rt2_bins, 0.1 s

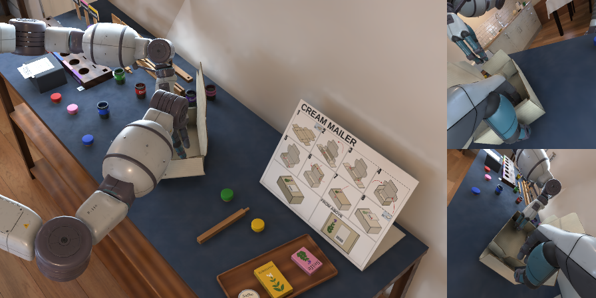R 777 -107 155, 17 -17 -97, 24 96 -13, 23, tips 21 36 153, 30 80 154, 6 80 155. L 803 147 25, 12 -3 -99, 23 97 0, 43, tips 22 -26 153, 30 -90 154, 6 -89 154. Base. Camera 502 -1241 1324, 24 66 -71, 94 -34 0

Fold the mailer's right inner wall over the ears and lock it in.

0 130 115 125 149 113 127 167 128 125 128 128 131 128 128 131 128 128 128 128 128 128 128 158 128 128 128 128 128 128 128 128 128 128 128 128
